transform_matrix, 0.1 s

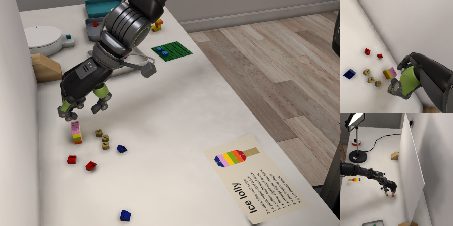R 659 -52 61, 8 -14 -99, 94 33 3, 18, tips 18 27 98, 20 73 97, 6 50 71, -12 46 63, -26 43 58. Camera 581 559 520, -13 -78 -61, -98 18 -1
matrix: -0.323 0.943 0.080 0.659 0.933 0.331 -0.139 -0.052 -0.158 0.030 -0.987 0.061; gripper: 0.018; thumb: 0.018 0.027 0.098; index: 0.020 0.073 0.097; middle: 0.006 0.050 0.071; ring: -0.012 0.046 0.063; little: -0.026 0.043 0.058

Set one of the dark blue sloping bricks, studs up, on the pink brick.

matrix: -0.491 0.865 0.102 0.650 0.854 0.501 -0.140 -0.045 -0.172 0.018 -0.985 0.059; gripper: 0.019; thumb: 0.018 0.027 0.097; index: 0.020 0.074 0.097; middle: 0.006 0.049 0.071
